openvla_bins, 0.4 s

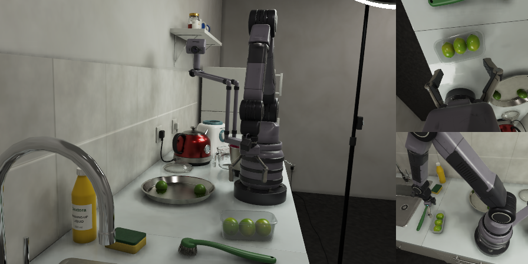R 142 137 978, -3 99 16, -100 -4 0, 81. Camera 457, 3 -99 -16

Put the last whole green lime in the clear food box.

128 125 128 128 128 128 254
